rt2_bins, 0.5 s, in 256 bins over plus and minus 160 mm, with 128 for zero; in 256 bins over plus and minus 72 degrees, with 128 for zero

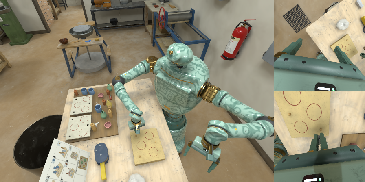R 486 -34 883, 0 0 -100, 90 -45 0, 8. L 481 376 1085, 35 3 -94, 10 -100 0, 110. Base. Camera 844 344 1828, -49 -50 -72, -69 72 -3

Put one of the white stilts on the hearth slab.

0 146 180 90 128 128 154 255 128 128 128 128 128 128 0 128 128 128
